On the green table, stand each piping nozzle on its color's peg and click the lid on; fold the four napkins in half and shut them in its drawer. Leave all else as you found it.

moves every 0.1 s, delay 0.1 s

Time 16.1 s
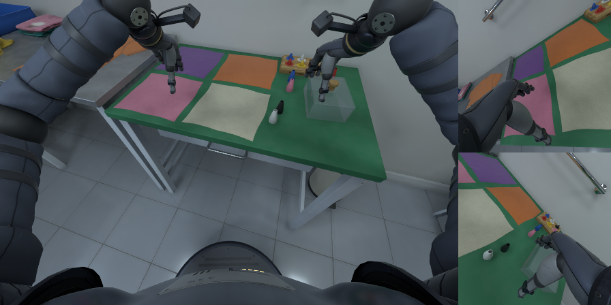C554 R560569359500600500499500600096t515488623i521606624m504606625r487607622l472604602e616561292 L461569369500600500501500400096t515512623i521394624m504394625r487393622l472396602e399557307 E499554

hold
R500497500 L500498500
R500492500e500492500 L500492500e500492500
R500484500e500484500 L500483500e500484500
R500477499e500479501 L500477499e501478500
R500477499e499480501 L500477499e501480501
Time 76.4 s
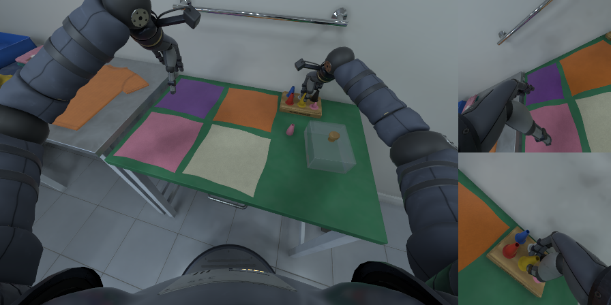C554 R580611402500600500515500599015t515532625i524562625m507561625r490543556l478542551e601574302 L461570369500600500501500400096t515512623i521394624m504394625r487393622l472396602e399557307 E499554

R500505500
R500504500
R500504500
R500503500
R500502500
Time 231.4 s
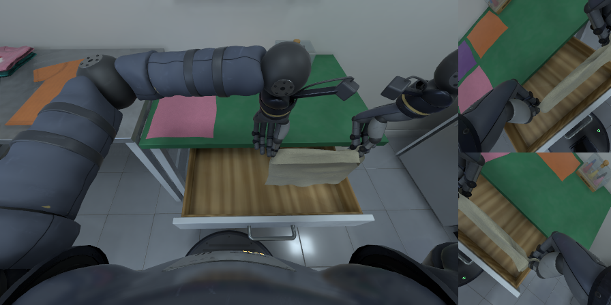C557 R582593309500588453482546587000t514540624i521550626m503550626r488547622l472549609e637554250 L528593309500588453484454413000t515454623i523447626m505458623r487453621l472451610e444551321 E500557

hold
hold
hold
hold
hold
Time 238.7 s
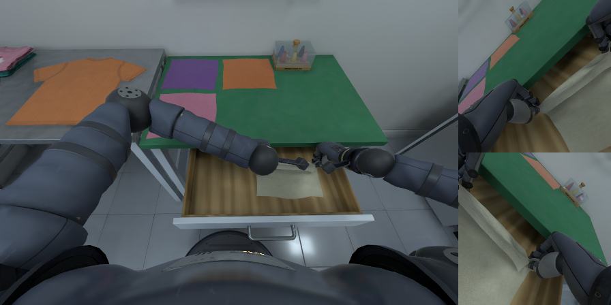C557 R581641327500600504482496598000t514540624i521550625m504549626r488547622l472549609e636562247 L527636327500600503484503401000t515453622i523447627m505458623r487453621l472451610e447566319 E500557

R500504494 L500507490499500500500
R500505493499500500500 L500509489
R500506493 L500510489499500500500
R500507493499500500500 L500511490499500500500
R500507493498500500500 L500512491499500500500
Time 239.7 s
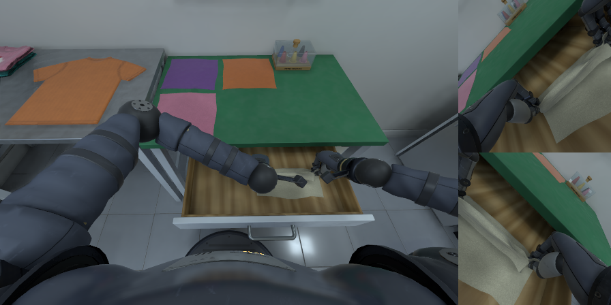C557 R581647321500600500482500598000t514540624i521550625m504549626r488547622l472549609e636562245 L527646318500600500484500401000t515453622i523447627m505458623r487453621l472451610e450573317 E500557

hold
hold
R500500499t506535482i498480490m501491495r499503500l499503500 L500500499t505471483i496524489m500503498r500497501l499498500
R499500498t503513493i500501499m500505498r500508500l498511502 L500500497t502493495i498505497m499491502r500491501l498489501
R499500497t501487500i500519500m501518500r498525502l498522501 L500500496t500520502i499484500m499475503r498475501l498477501
R500499497t501476501i500524500m500522500r499526501l500523500 L501500497t501528502i499479499m498465504r499473500l501474500e499509497
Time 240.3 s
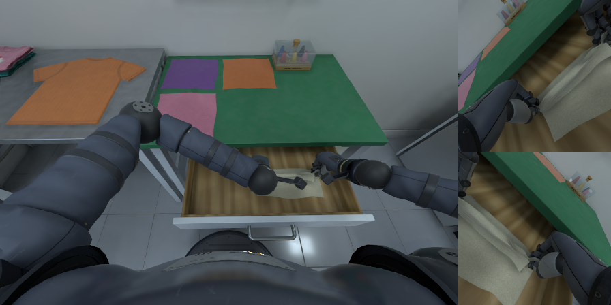C557 R581647320500600500482500598000t514540624i521552626m503551625r487550621l471552610e636562245 L527646317500600500483500401000t514453622i522446627m504457622r487450622l471448610e450573317 E500557

R500499497t501471502i499520499m501518500r501517499 L501501497t500536503i498480499m499474504r501480499e497512496
R499500496t500484501i500513499m501513500r502509498l501509499 L500501497t500519501i499487499m501486500l502491499e497510497
R499501496t500495500i500505500m501507500l502506499 L500500497t500506500i500495499l501496499
R500500497499500500500r500503500 L500500497r500499500
R500500497t500501500 L501500497
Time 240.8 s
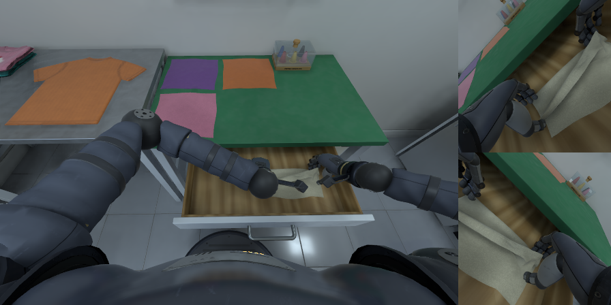C557 R581647319500600501482499598047t515515624i521577625m504576625r488576621l472577610e637561244 L528646315500600500483500401047t515485624i521422625m504424626r488423621l472421610e449578316 E500557

R499500497i500499500l500501500 L500500497
R499500497 L500500497
R499499497 L501500497
R499500497 L501500496
R500500497 L501500496
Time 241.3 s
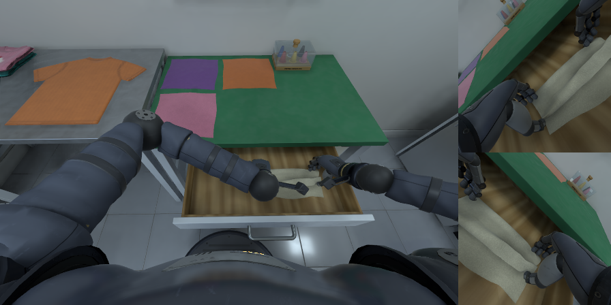C557 R581647317500600500482500598046t515516624i521577626m504578625r488577622l473580609e637560244 L528646313500600500484500401046t515484624i521422625m504423625r488423621l473420609e450578315 E500557

R500500497 L500501497
R499500497 L500500497e498508497
R499500498 L500500498
hold
hold
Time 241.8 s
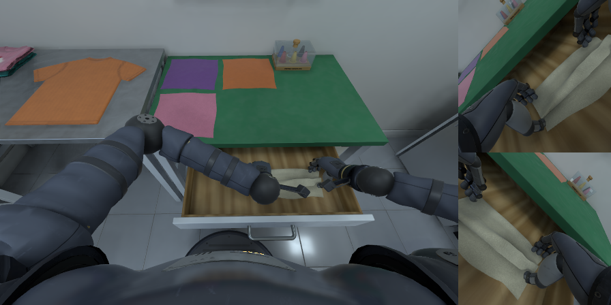C557 R580647316500600500482500598046t515516624i521577626m504578625r488577622l473580609e637560243 L528647312500600500484500401046t515484624i521422625m504423625r488423621l473420609e450581315 E500557

hold
R500497500t500505500i500495500m500495500r500495500l500495500 L502497501t500495500i500504500m500505500r500505500l500505500
R499494501 L503495502e500505498
R498491502501500500500t500505500i500494500m500495500r500495500l500495500 L505493504t500495500i500504500m500505500r500505500l500505500e499510496
R497490504t500504500i500494500m500495500r500495500l500495500 L507492507t500496500i500508500m500505500r500505500l500505500e501507497
R497493507t500504500i500494500m500495500r500495500l500495500 L507493511501500500500t499496500i500504500m500505500r500505500l500505500e501506497
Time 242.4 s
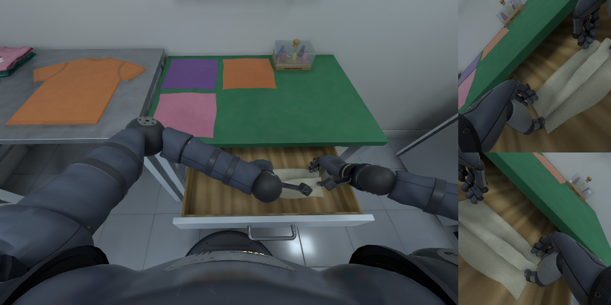C557 R580644316500600500482499598036t515521624i521571626m504572625r488572622l472574609e637559243 L530644313500600500484500401036t516479624i521427625m504428625r488428621l473426609e450583314 E500557

R497497509501500500500t500504500m500495500r500495500l500495500 L506497514t499496500i500504500m500505500r500505500l500505500e500509496
R497499510t500504500m500496500 L505500515501500500500t500496500i500503500
R497501510t500503499i500497499m500499500r500494500l500493500 L505501514t501500500i500499500m500501500
R498503508t500510497i500493498m500498499r500494500 L504502511t501493498i500503499m500503499
R499505506t500503500i500498500m500499500r500497500l500497500 L503504509t500498500i500502500m500501500e499507496
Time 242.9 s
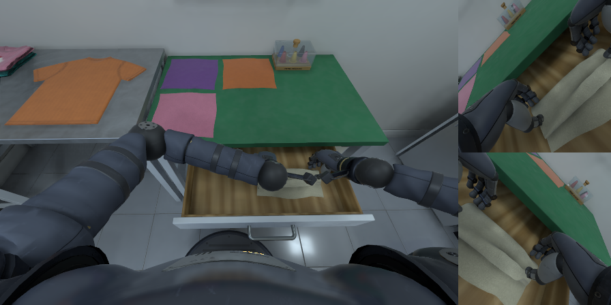C557 R578643321500600501482499598024t515527624i521565625m504566625r488564622l472566609e636562246 L533643321500600501484501401027t515475624i521432625m504434625r488434621l473431609e451585313 E500557

R499506505t500506499i500497500m500498500r500498500l500498500 L502506507t500494499m500502499e498512494
R499507504t501509498i500496499m500497499 L500508505t501489497i500506499m500503499e498511494
R500508503t500497501i500503500m500501500r500504500l500504500 L499509504t499501500i500500501m500499500
R500509503r500505500 L500508503i500499501
R500508502t499492502 L500507503t499507502
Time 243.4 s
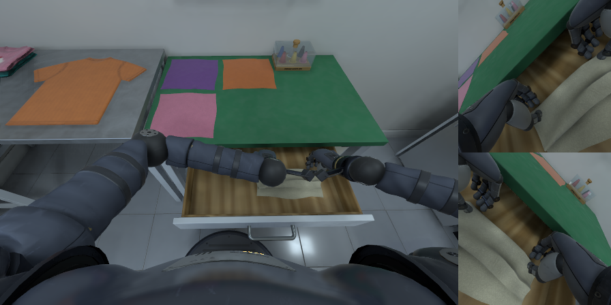C557 R578647324500600501482499598015t516534623i521562624m504564624r488563622l472565609e635566248 L534648324500600501483501401016t516467623i521436625m504436625r488434621l473431609e450590310 E500557

R500505502 L500505502i500499500
R500502501 L500503501
hold
R500500500
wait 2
R500501500 L500501500
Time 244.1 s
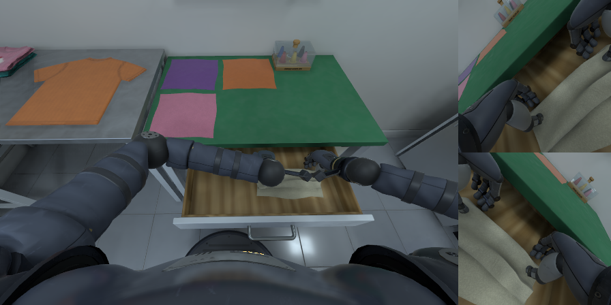C557 R578649324500600501482499598022t515528624i521565625m504566625r488566622l472568609e635568248 L534650325500600502483501401023t515472624i521434626m504434625r488434621l473431609e450590310 E500557

L500502500
R500501500 L499502500
R500501500 L499502500
R499501500 L500503500
R499501500 L500503500
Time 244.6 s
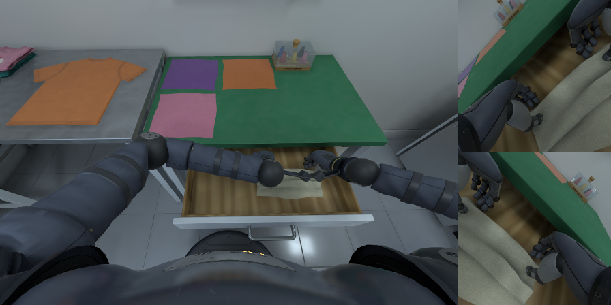C557 R578650324500600501482498598022t515528624i521565625m504566625r488566622l472568609e635568248 L534651325500600502483501401023t515472624i521434626m504434625r488434621l473431609e450591310 E500557

R500501500 L500503499
R500502500
L499503500t501501501
R500501500t500504500i500497500m500497500r500496500l500495500 Lt501498501i500505500m500504500r500504500l500504500
Rt500505500m500496500r500495500 Lt501496501i500506500r500505500l500505500
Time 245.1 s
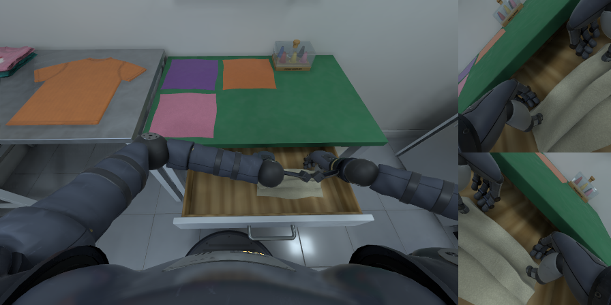C557 R578651325500600502482498598022t515528624i521565625m504566625r488566622l472568609e635568249 L534651325500600501483501401022t514471624i521434626m504434625r488434621l473432609e450591310 E500557

Rt500505500i500497500m500496500r500495500l501494500 Lt501496500i500506500m500505500l500505500
Rt500504500i500496500m500496500r500495500l501494500 Lt501494500i500506500m500505500r500505500l500505500
Rt500504500m500496500r500495500l500495500 L499503501t501494499i500506499m500504500r500505500l500505500
Rt500504500i500496500m500496500r500495500l500495500 Lt501494500i500506500m500505500r500505500l500505500
R500502501t500505500i500496500m500496500r500495500l500495500 Lt500494500i500506500m500505500r500505500l500505500
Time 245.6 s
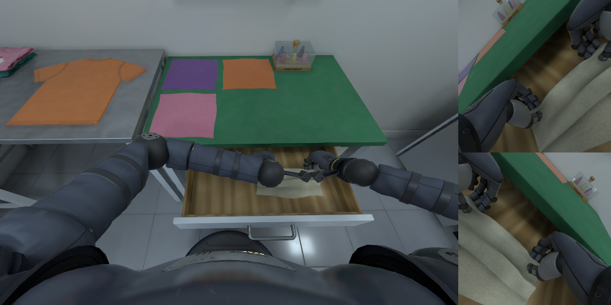C557 R578651324500600501482499598009t515535624i521559625m504559625r488557622l472558609e635568249 L534651325500600501483501401007t515466625i521444626m504442625r488443622l472441609e450591310 E500557

Rt500505500i500496500m500496500r500495500l500494500 Lt500499500i500506500m500505500r500505500l500505500
Rt500505500i500496500m500496500r500495500l500494500 Li500507498m500506499r500505500l500505500
R501502500t500506500i500496500m500495500r500494500l500495500 L500503500i500506498m500506499r500505500l500505500
Rt500507500i500495500m500495500r500494500 Lm500506499r500505500l500505500
Rt500508499i500494499m500494499 Lm500505500r500504500l500504500
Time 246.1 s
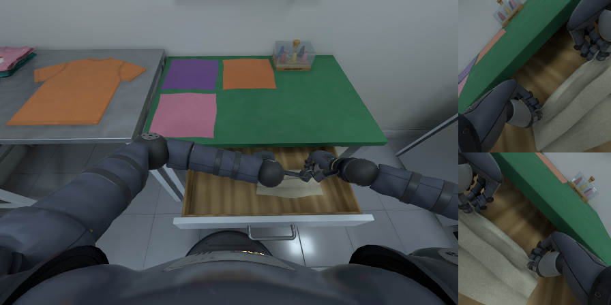C557 R578650325500600502482498598002t515539625i521555626m504555626r487550622l472550610e635568249 L534651325500600502483502401001t515466625i522451625m504449625r488449622l472448609e450591310 E500557

Rt500503499i500493499m500493499 Lt501491497i499502499m500501499r500503500
Ri500493498m500498498 Lt502475490i498511495m500504497
Rt501514496m500495498 Lt505462481i497518491m501508495
Rt503531488i498487494m501492495 L499502500t506460478i497521489m501509495
Rt505544477i497479489m501487493 L499503500
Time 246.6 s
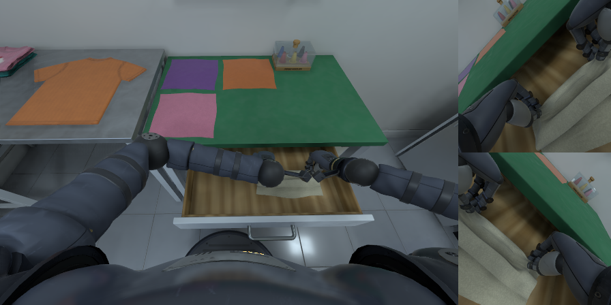C557 R578650325500600502482498598000t515539626i522552626m504553626r487547622l472549609e635568249 L534651325500600502483502401000t515461624i522451625m505451624r487453622l472451609e450591310 E500557

Rt506545474i497476488m501486493 L499503500m500510494
Ri498476488 Li497523488
Lm501511494
hold
L499504500t506464479
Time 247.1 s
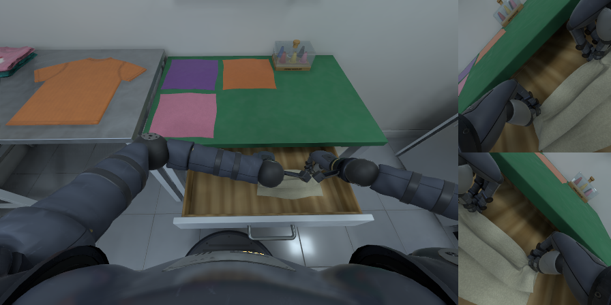C557 R578650325500600502482498598000t515545625i522553626m505553626r487547622l472549609e635568249 L534651325500600502483502401000t515458623i521449626m502453624r488453622l472451609e450591310 E500557

Lt506464479i497525487m503509495
L499503500
hold
hold
hold
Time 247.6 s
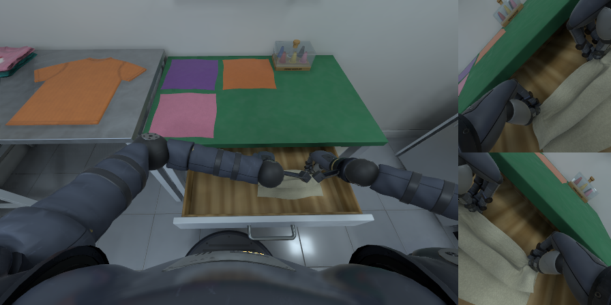C557 R578650325500600502482498598000t515545625i522553626m505553626r487547622l472549609e635568249 L534651325500600502483502401000t515456622i522448626m502452624r488453622l472451609e450591310 E500557

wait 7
L499504501
hold
hold
hold
R500500499 L499500499
R500497498 L499497498
R500492498 L499492497
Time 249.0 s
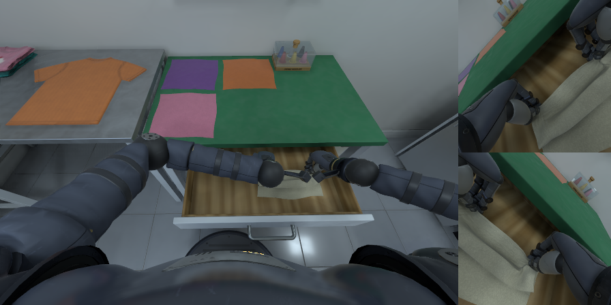C557 R578650324500600502482498598000t515545625i522553626m505553626r487547622l472549609e635568248 L534651325500600502483502401000t515455622i522448626m502452625r488453622l472451609e450591309 E500557

R500488497 L499488496
R500488496 L500487496
R501489497 L501488497
R501488497 L501488497
R500488497 L500487496
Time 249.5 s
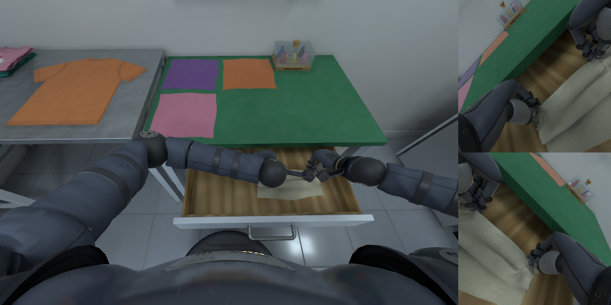C557 R578645322500600501482499598000t515545625i522553626m505553626r487547622l472549609e636564247 L534645322500600502484502401000t515454622i522448626m502452625r488453622l472451609e450590310 E500557

R500487496 L500487496
R501487496 L501487496
R501485496499500500500 L501485496499500500500
R501483496498500500500 L501483495498500500500
R502480495497500500500 L502480495497500500500
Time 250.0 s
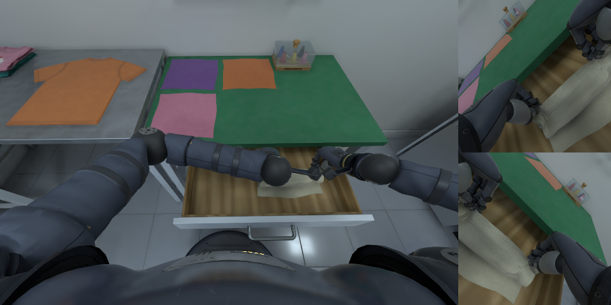C557 R578638320500600501482499598000t515545625i522553626m505553626r487546622l472549609e637559244 L534638320500600501484501401000t515454622i522448626m502452625r488453622l472451609e451588311 E500557

R502478495 L502478494497500500500
R502477494498500500500 L502477494498500500500
R503477493497500500500 L502477493498500500500
R503480490496500500500 L503479490497500500500
R504482486496500500500 L504482486496500500500e509489504
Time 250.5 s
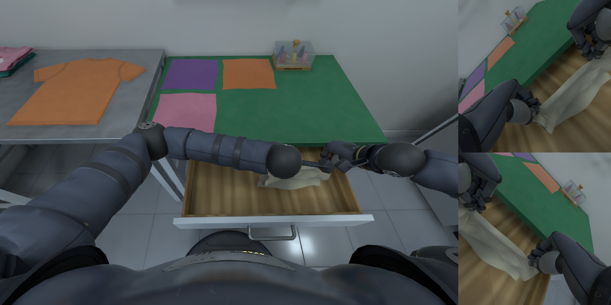C557 R580626317500600496482504598000t515545625i522553626m505553626r487546622l472549609e638550240 L536626317500600496484496401000t515454622i522447626m502452625r488453622l472451609e453584313 E500557

R505486482496500500500 L505487482495500500500e510484506
R505490480495500500500 L505490480495500500500e510483505
R505492480495500500500 L505492480496500500500e510484504
R505494480496500499500 L505494480496500500500e510485503
R504495483496500500500 L504495482496500500500e509491501
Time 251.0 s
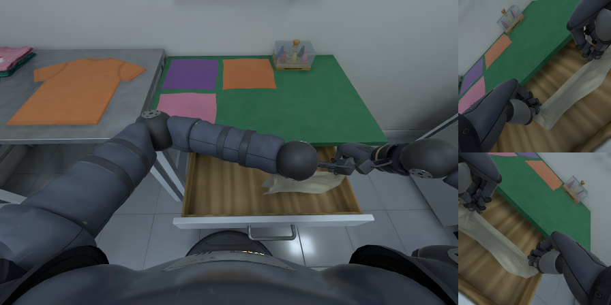C557 R582618307500599488482512598000t515545624i522553626m505553626r487546622l472549609e637539232 L538618307500599488484489402000t515454622i522447626m502452625r488453622l472451609e458577315 E500557

R503496486497500500500t506540476 L503495486496500500500e508491501
R503497490498500500500 L502497490e505490502
R502498493498500500500 L501498493498500501500e504490502
hold
R500500499
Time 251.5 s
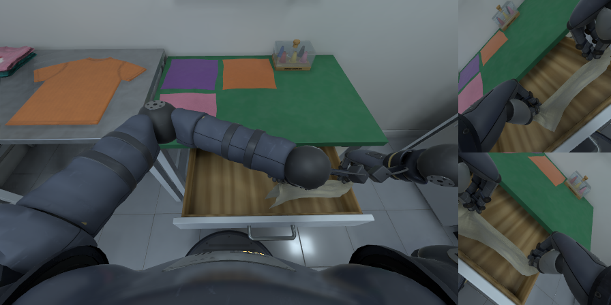C557 R584616300500599483483517597000t515545624i522554626m505553626r487546622l472549609e635532227 L540616299500599483484483403000t515454622i522447626m502452625r488453622l472451609e462571316 E500557

hold
hold
L500500500
hold
hold
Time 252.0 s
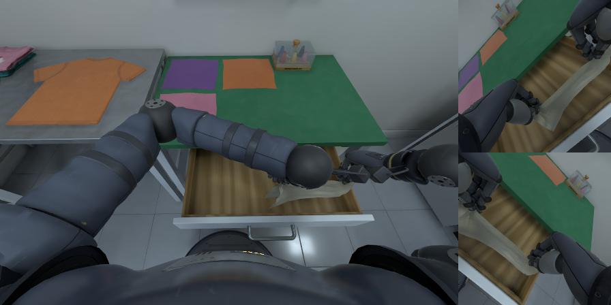C557 R584616300500598483483517597000t515545624i522554626m505553626r487546622l472549609e635532227 L540616299500598482484482403000t515454622i522447626m502452625r488453622l472451609e462571316 E500557

hold
hold
hold
hold
hold
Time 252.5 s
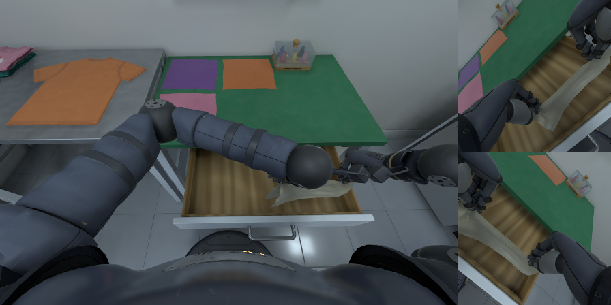C557 R584616300500598483483517597000t515545624i522554626m505553626r487546622l472549609e635532227 L540616299500598482484482403000t515454622i522447626m502452625r488453622l472451609e462571316 E500557

hold
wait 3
R500502500 L500502500501500499500
R500505500 L500505501
R501509501501500500500 L500509501501500500500
R501512502502500500500 L500512501
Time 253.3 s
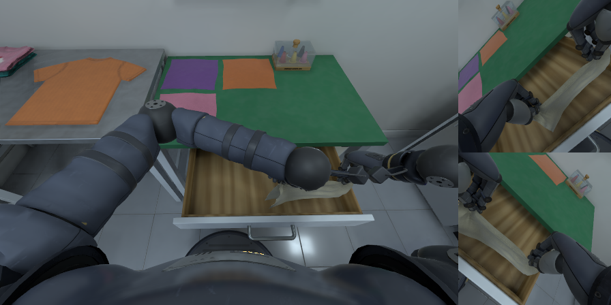C557 R584618300500599483483517597000t515545624i522554626m505553626r487546622l472549609e635533228 L540618300500599483484484403000t515454622i522447626m502452625r488453622l472451609e462572316 E500557

R500514503502500500500 L500514502502500500500
R500515504502500500500 L500515505
R501515507502500500500 L500515508502500500500e497511497
R500514510503500500500 L500514510503500500500e496517495
R500512512503500500500 L500513511503500500500e496520494
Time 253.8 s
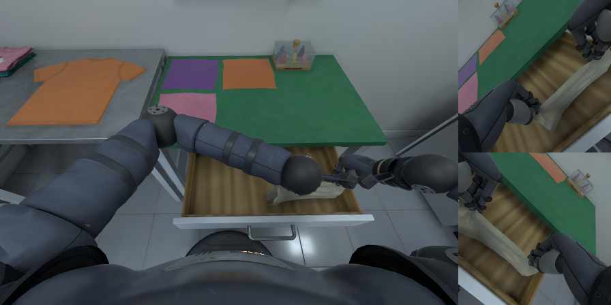C557 R584625302500599486482514598000t515545624i522554626m505553626r487546622l472549609e636537231 L540625302500599486484486402000t515454622i522447626m502452625r488453622l472451609e461576315 E500557

R500511512503500499500 L499512512503500500500e495519494
R500511512503500499500 L499511513503500500500e495513496
R500511513502500500500 L500511513502500500500e496512495
R500511513502500500500 L500511512502500500500e496514494
R500511512503500500500 L500511512503500500500e496512495
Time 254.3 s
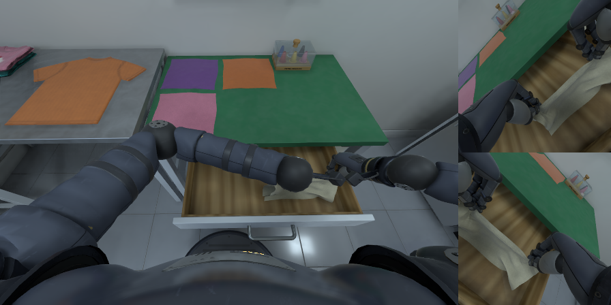C557 R584631309500600491482509598000t515545624i522553626m505553626r487546622l472549609e638545236 L540632309500600491484491402000t515454622i522447626m502452625r488453622l472451609e458584312 E500557

R500512512 L499512512e496512494
R500512512 L499512512501500500500e495514493
R500512512501500500500 L499512512502500500500e496511495
R500512512502500500500 L499512512e497507497
R500512512502500500500 L500512512502500500500e497509495
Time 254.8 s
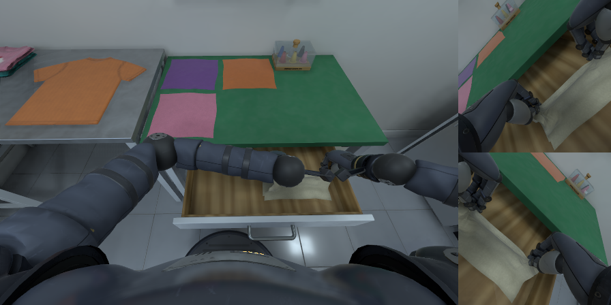C557 R584638316500600494482506598000t515545624i522553626m505553626r487546622l472549609e638553241 L540638316500600494484494402000t515454622i522447626m502452625r488453622l472451609e456591309 E500557

R500512511502500500500 L500512511e497513492
R500512511 L499513511
R500512511 L499513510
R500511509 L500511509
R500509507 L500509507
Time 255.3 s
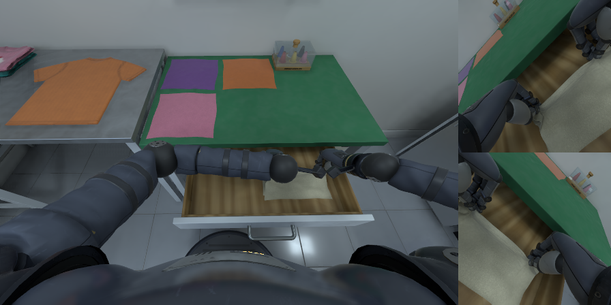C557 R584646323500600496482504598000t515545624i522553626m505553626r487546622l472549609e636562246 L540646323499600496483496401000t515454622i522447626m502452625r488453622l472451609e455596306 E500557

R500506505 L500507505
R500504503 L499505504
R500502502
hold
hold
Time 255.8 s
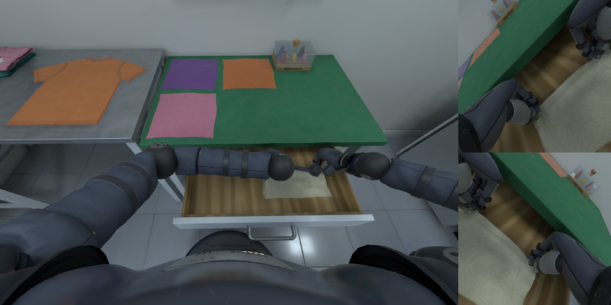C557 R584649325500600496482504598000t515545624i522553626m505553626r487546622l472549609e636564247 L540649325500600496484496401000t515454622i522447626m502452625r488453622l472451609e455596305 E500557

Rm500487493r500501500 L500500500501500500500t506469481
Rt504527485i497484492m499493495r500506500l499505500 L500499500t504479489i497517492m502505497r499495501l499495501
R500500500501500500500t501502496i499504499m498505498r500513500l499512501 L500499499t502502499i498499498m502491500r500489500l499488501
Rt501483500i500514500m499512499r500516500l499518500 Lt500518502i499492498m501482501r499481500l500478501
R500499499t502479501i502514500m500514500r500516500l501513500 Lt500522503i499483500m501484500r500487500l501485499
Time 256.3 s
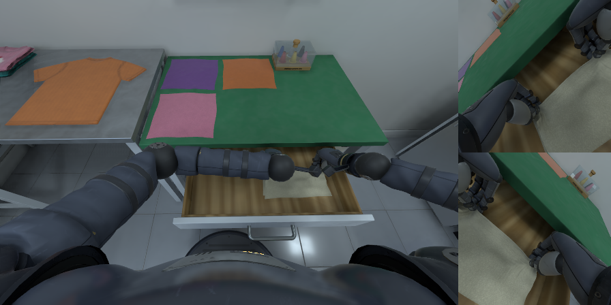C557 R584649325500600497482503598000t514545623i520557626m503556625r487555622l471557610e636564247 L540649325500600497484497401000t515454621i523444626m503446625r487446622l471443610e455596305 E500557

Rt501480501i501511499m500511500r500510500l501507499 L500499499501500499500t500521503i499485499m501487500r501491500
Rt500492500i500503499m500504500l501505499 Lt500508501i499492500m501495500r501495500l501498499
R499499500501500500500 Lt500501500i499500500
L500499500
R500499499 L500498499m500501500l500499500
